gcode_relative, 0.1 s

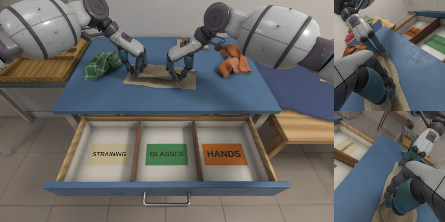R 773 -51 169, 1 0 -100, 11 99 0, 0, tips 20 52 151, 30 67 154, 6 64 152. L 807 133 170, 0 0 -100, 11 99 0, 0, tips 20 -44 154, 30 -62 155, 6 -63 155. Base. Head 0 50. Camera 230 0 598, 64 0 -77, 0 -100 0

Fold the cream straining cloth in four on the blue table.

T1 G91 G1 X1.5 Y4.0 Z0.0
T2 G91 G1 X1.5 Y4.5 Z-1.0
